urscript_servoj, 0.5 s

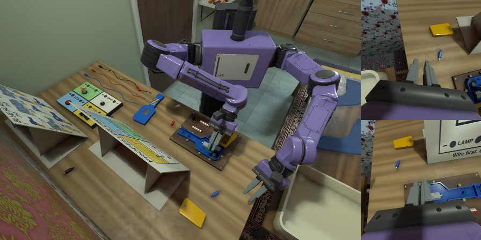R joints 122 28 64 113 41 105 83, 528 -128 89, 55 -35 -76, -55 -83 -1, 8. L joints 103 11 70 53 108 57 -36, 708 -16 87, 36 -49 -79, -81 -58 -1, 17. Torso joints 580. Base. Camera 902 -247 707, -63 -1 -78, -3 100 1
servoj([2.1223, 0.4809, 1.1170, 1.9732, 0.7212, 1.8348, 1.4539]) # right
rq_move(234) # right
servoj([1.8035, 0.1897, 1.2275, 0.9177, 1.8866, 0.9931, -0.6351]) # left
rq_move(209) # left
set_torso([0.580])
set_base([0.000, 0.000, 0.0000])

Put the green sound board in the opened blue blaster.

servoj([2.0863, 0.3540, 1.0668, 1.8088, 0.7891, 2.1252, 1.6838]) # right
rq_move(241) # right
set_base([0.000, 0.000, -0.0005])
